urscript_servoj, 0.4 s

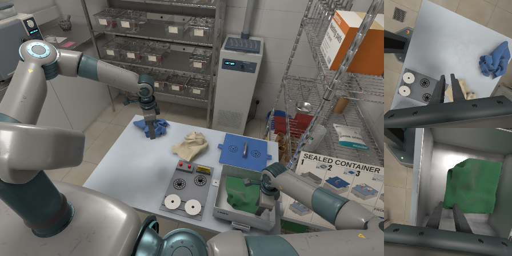R joints 98 75 -123 118 -102 66 -45, 464 -454 35, 4 0 -100, 100 1 4, 32. L joints 116 19 -122 100 113 -65 9, 596 74 207, 0 0 -100, 86 51 0, 18. Torso joints 764. Base. Camera -52 -285 912, 71 19 -68, 27 -96 2
servoj([1.7110, 1.3082, -2.1389, 2.0626, -1.7844, 1.1469, -0.7903]) # right
rq_move(192) # right
servoj([2.0270, 0.3383, -2.1250, 1.7400, 1.9670, -1.1394, 0.1606]) # left
rq_move(220) # left
set_torso([0.764])
set_base([0.000, 0.000, 0.0000])

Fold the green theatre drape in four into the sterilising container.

servoj([1.7031, 1.3037, -2.1404, 2.0559, -1.7877, 1.1387, -0.7903]) # right
set_base([0.000, 0.000, -0.0001])
